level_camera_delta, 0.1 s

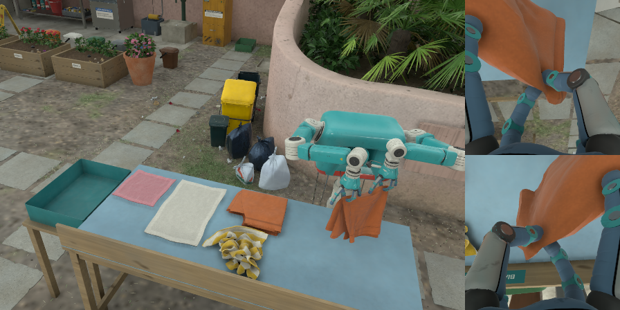R 548 979 1210, 1 100 0, 41 -1 -91, 3, tips 0 -7 120, 76 0 122, 0 9 120, -75 0 122. L 743 977 1295, 1 100 0, -41 0 91, 2, tips 0 7 122, 76 0 121, 0 -8 120, -75 0 122. Base. Camera 2095, 3 54 84, 100 -5 0

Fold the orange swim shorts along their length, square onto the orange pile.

R503498512500515499497t500516489i500500500m500477482r500500500 L513497485500516500498t500481486i500500500m500525481r500500500 B500500500
